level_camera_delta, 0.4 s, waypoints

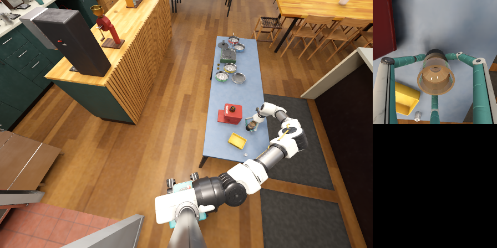R 576 1055 523, 0 100 0, 83 -1 -55, 53, tips 0 -32 198, 30 18 199, -28 16 198. Base. Camera 1086, -1 88 47, 100 1 0

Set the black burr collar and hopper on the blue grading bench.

R499502499500502500505t500497500i502502500m499501500 B500500500
